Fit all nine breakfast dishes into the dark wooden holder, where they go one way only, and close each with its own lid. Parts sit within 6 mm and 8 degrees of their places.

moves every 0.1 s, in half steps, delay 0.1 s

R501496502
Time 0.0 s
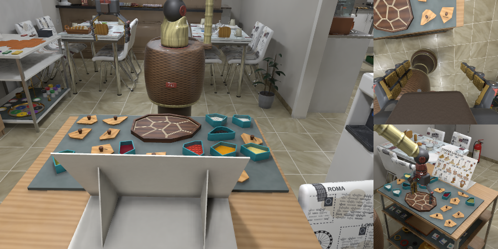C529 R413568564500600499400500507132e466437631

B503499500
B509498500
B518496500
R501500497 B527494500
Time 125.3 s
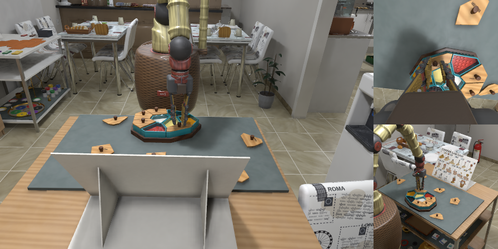C529 R493623486500600499402500480024e484468547

R482488471500494500500
R473494455500490500500
R463498438500486500500
R456498423500484500500
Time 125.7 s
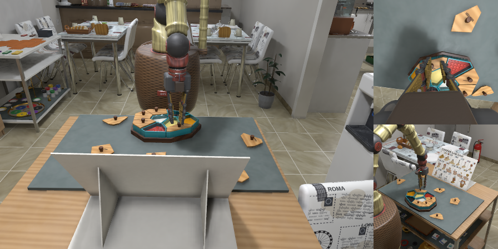C529 R490621480500600500403500476024e482469545

R451498412500482500500
R447500408500482500500
R450504413498482501500
R457512425497484499500
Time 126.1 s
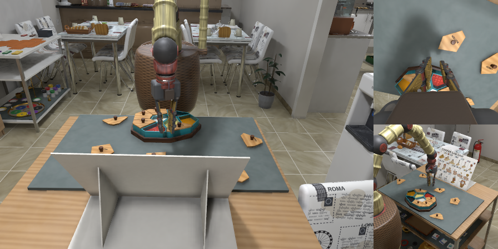C529 R480621462500600501407500464024e476477536

R465522441497488499500
R474530457498492501500
R484534474498494501500
R492530486
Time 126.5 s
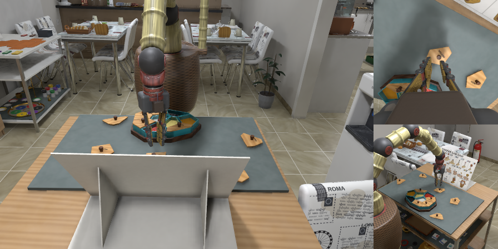C529 R473626448501600501411501455024e472487527

R495522498
R497512503
R499502503
hold
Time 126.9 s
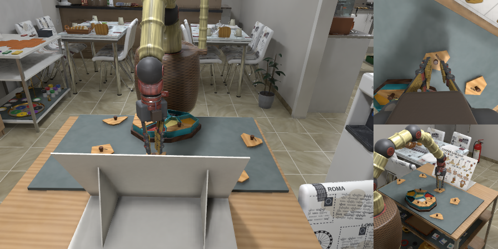C529 R472632446500600500411500454024e472492525

hold
R499502503
R499510503
R499520503
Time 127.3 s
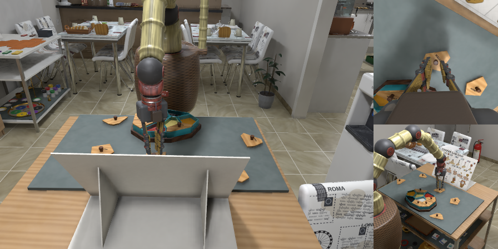C529 R472632446500600500411500454024e472492525

R499524503500498500476
R499522503
R498512501
R499504503
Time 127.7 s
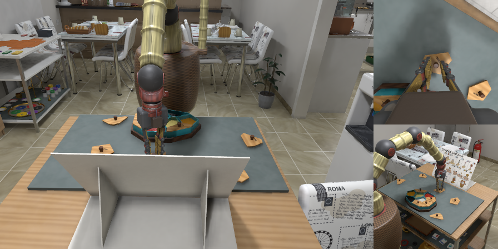C529 R472637446500600500412500453024e472496523

hold
hold
hold
hold
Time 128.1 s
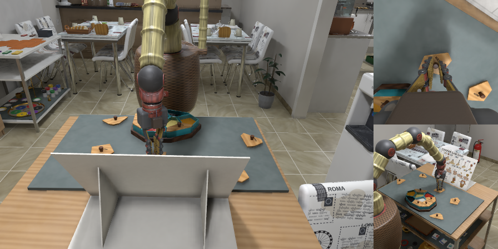C529 R472638446500600500412500453014e472496523

hold
hold
R499490503500502500500
R500480504
R500460509500510500500
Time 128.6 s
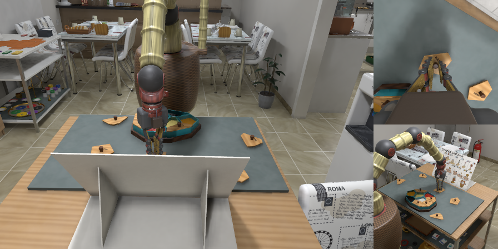C529 R472637446500600500411500454013e472496523

R501442517500522500500
R503428527500536500500
R507430539500550500500
R510442550500568500500
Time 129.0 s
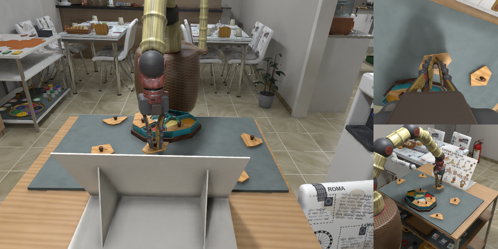C529 R473628449500600499405500468013e473487528

R513460558502582499500
R514478564502590499500
R514490566502594499500
R514496570502596499500
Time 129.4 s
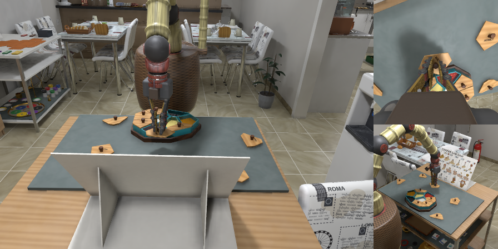C529 R476619462500600499405500531013e474476536

R515496568502596499500
R516496570502596499500
R515496568502596499500
R514496570500596500500
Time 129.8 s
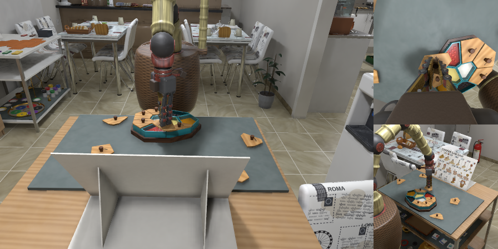C529 R479619476500600500448501585013e476470543

R514496569500596500500
R514496566500592500500
R513496562502588499500
R511496554502576499500
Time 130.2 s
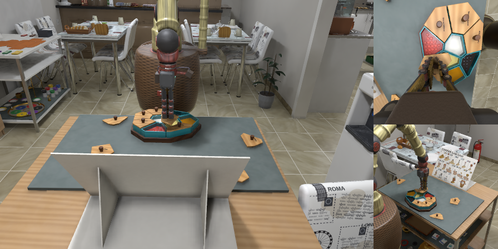C529 R483619490500600499513501599013e477464551

R509498544500562500500
R505502531500544500500
R504508523500530500500
R500516511500516500500
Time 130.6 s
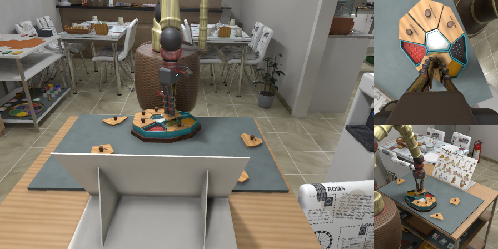C529 R484619498500600499549501587013e479462555

R498522505
R499522503
R499516503
R499506503
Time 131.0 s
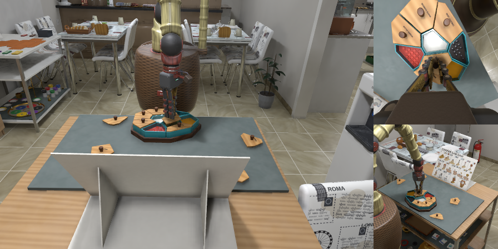C529 R485625499500600499555500583013e479465553

hold
hold
R498498501
R498502501
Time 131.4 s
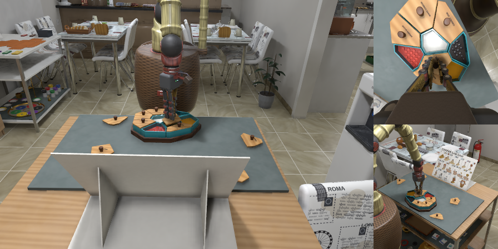C529 R485625499500600499555501583013e479465552

R498504501
R499506503
R499506503
R497506503
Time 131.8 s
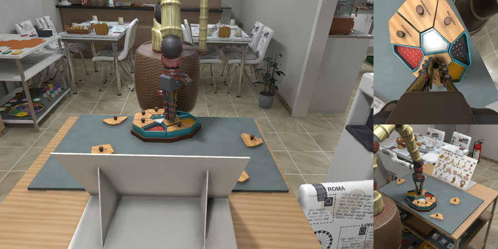C529 R485627499500600499555501583013e479466551

R497504503
R499504503499502498500
hold
hold
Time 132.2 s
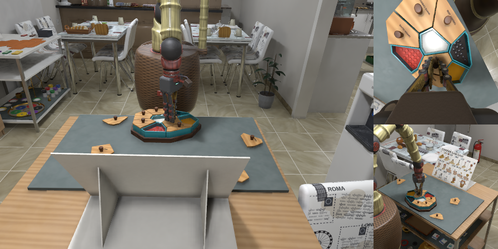C529 R485628499501600499556500583013e479467550

hold
hold
R498498501500498500511
hold
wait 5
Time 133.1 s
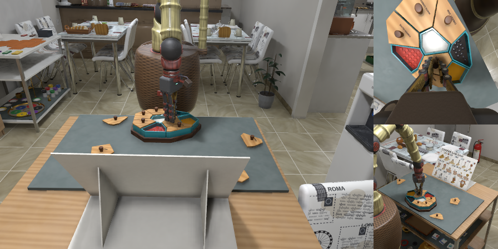C529 R485628499501600499555500583013e479467550

hold
hold
hold
R497500503
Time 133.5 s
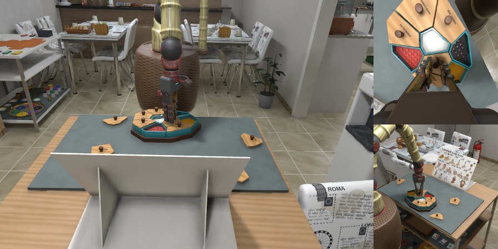C529 R485628499501600499555501583023e479467550

hold
R497496503
R497488503
R499476503
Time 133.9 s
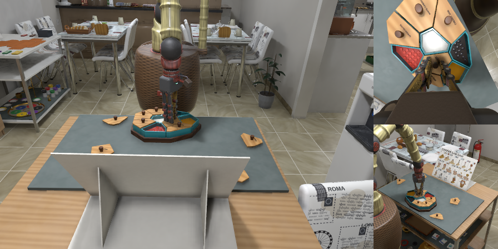C529 R485628499501600499555500583024e479467550

R499466503
R502466499500498500500
R506472493500492500500
R513482481500482500500
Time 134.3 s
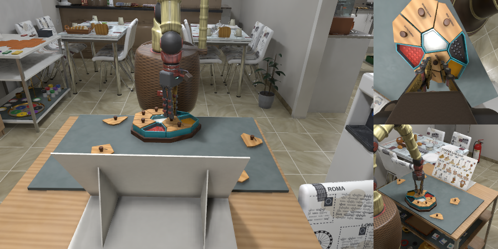C529 R485623499501600499555501583024e479464554

R525492467500472500500
R538496452500460500500
R549498438500446500500
R557496428500434500500
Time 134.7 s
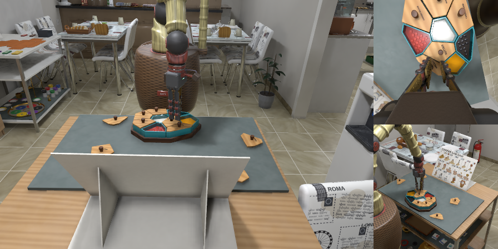C529 R492621490500600499533501594024e482465551

R565498420500428500500
R567496415499424498500
R569496414499422498500
R568496412499422498500
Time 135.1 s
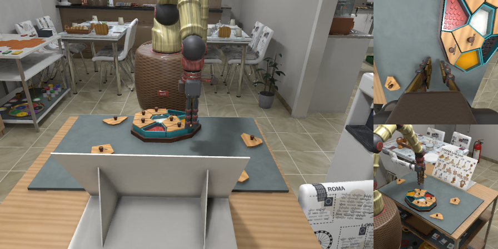C529 R506621473500600500480500598024e489472543

R569498414499422498500
R569498414499422498500
R569496414499424498500
R568498412497424499500
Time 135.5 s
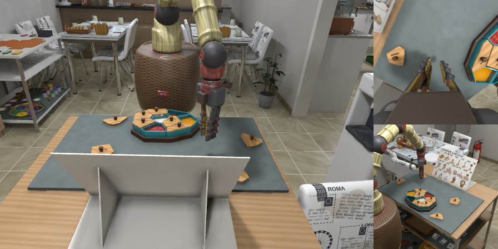C529 R521621454500600501430499571024e497483533

R568502412497422497500
R565510420498426496500
R557516428499434498500
R546524442497446499500
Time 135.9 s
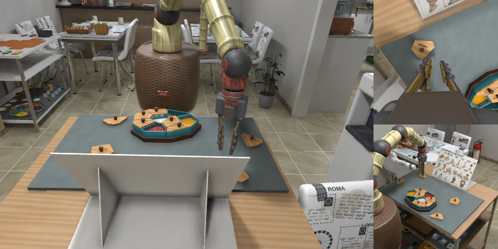C529 R536623436500600501403500525024e505499524

R534526454497458497500
R522526470497472497500
R512524483497484499500
R505518496497492499500
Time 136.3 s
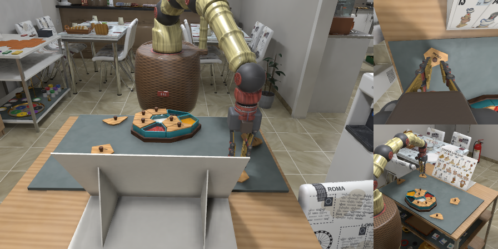C529 R543628427500600501400500499024e509516518

R500510500
R497502503
hold
hold
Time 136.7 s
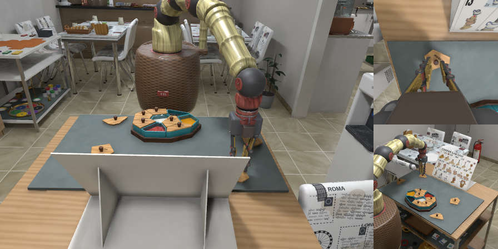C529 R543632426501600500400501495024e510520518

hold
R498500501
R496508502
R497518503
R497524503500500500476
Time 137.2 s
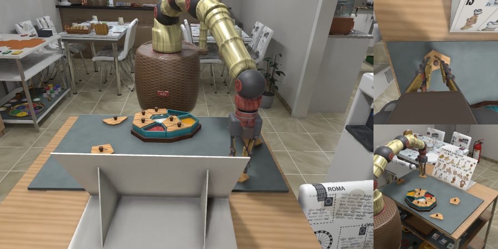C529 R543633426501600500400501495024e510521518

R499520503
R499510503
R497502503
hold
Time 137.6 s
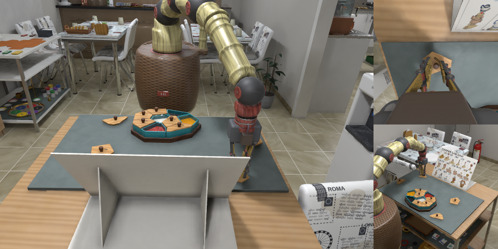C529 R544638426501600500400501495021e510524517

hold
hold
hold
hold
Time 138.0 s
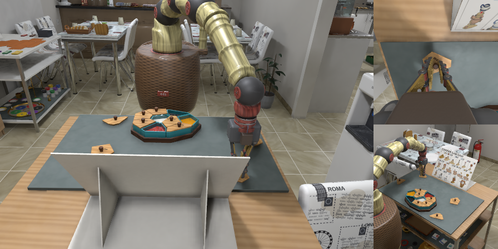C529 R543638426501600500400501495014e510524517

R498496505
hold
hold
R498488505
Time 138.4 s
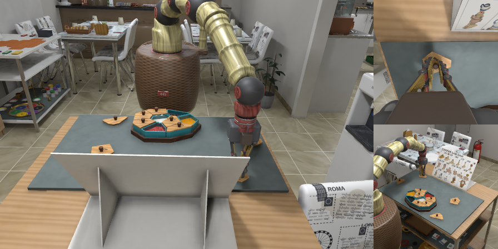C529 R543638426501600500400500495013e510524517

R496476506500502500500
R490456511500508500500
R483440521500516500500
R472428535500528500500
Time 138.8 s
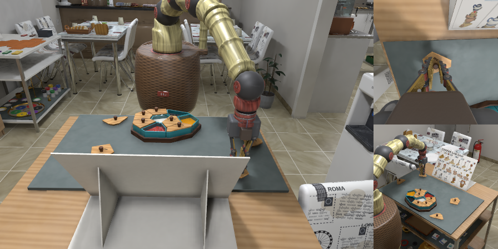C529 R542632427500600500400500499014e509520518

R460426547500538500500
R447438562503550501500
R438456572503560501500
R432476577503566501500
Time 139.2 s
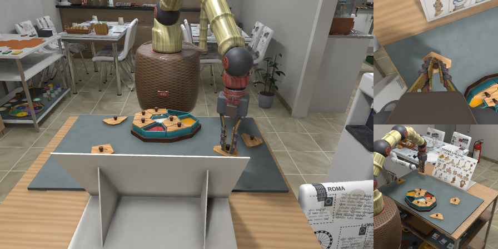C529 R535620436501600499403501524014e505499524

R429488581503568501500
R430496582503570501500
R428496583500572500500
R428496583500572500500
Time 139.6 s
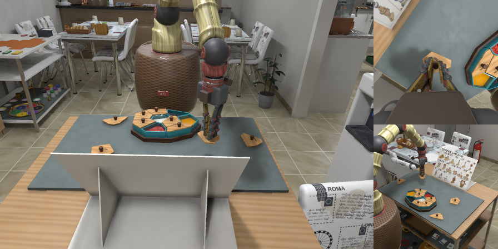C529 R520618452501600500426501567014e497484533

R428494583503570501500
R427496581503570501500
R429496581501570502500
R430496582501570502500
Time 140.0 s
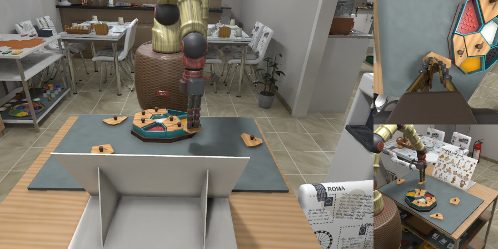C529 R503618471501600499476501597014e489473542

R428496583503572501500
R427496581502572499500
R429496581500570500500
R433496579501568502500
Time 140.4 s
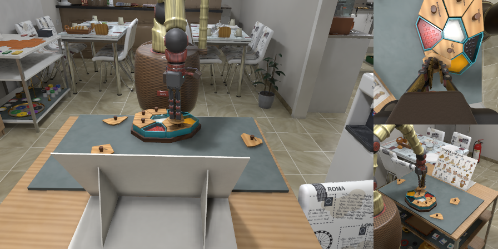C529 R488618488501600499528501596014e481465550

R437496575501564502500
R445498562501554502500
R455498551501544502500
R466504537503532501500
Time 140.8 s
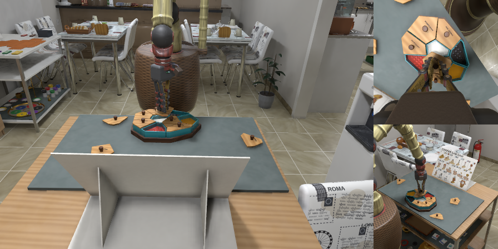C529 R477618501501600498563501578013e474460558

R477510526502522499500
R486520513500510500500
R494528507
R500526504
